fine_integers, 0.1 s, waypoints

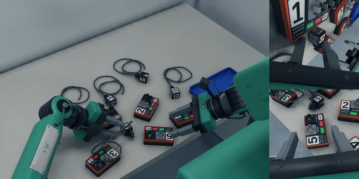R 464 -155 70, 51 64 -57, 79 -62 0, 66. L 572 -22 33, -27 -77 -58, -8 -58 81, 33. Camera -92 432 959, 57 -45 -69, -59 -81 3
46424,-15458,7014,-22265,-10810,-11652,6650,57212,-2228,3310,21893,-2474,-2578,3331

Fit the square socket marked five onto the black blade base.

46432,-15504,6999,-22424,-10669,-11595,6650,57973,-1234,6131,24825,-2410,-383,3331
